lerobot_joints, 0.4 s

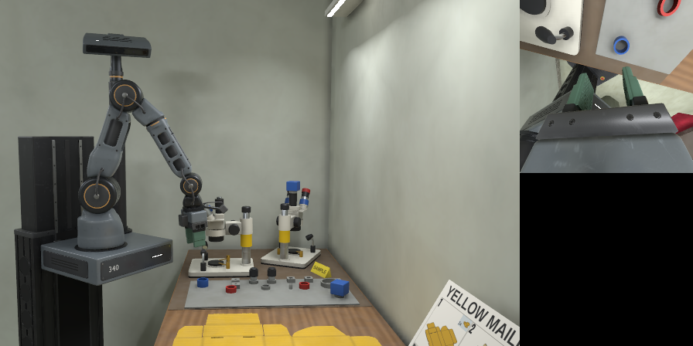R joints -44 9 141 4 25 -24, 268 211 950, 3 7 -100, 90 -43 -1, 48. Torso joints 546. Base. Camera 1295 -915 1306, -56 82 -9, 82 57 1
{"j1.pos": -44.2, "j2.pos": 9.3, "j3.pos": 141.5, "j4.pos": 4.5, "j5.pos": 25.2, "j6.pos": -24.4, "grip.pos": 51, "t1.pos": 546.3, "forward.pos": 0.0, "left.pos": 0.0, "turn_left.pos": 0.0}

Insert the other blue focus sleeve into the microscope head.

{"j1.pos": -39.9, "j2.pos": 28.1, "j3.pos": 134.3, "j4.pos": 0.4, "j5.pos": 17.4, "j6.pos": -28.8, "grip.pos": 51, "t1.pos": 546.4, "forward.pos": -0.2, "left.pos": 0.0, "turn_left.pos": 0.0}
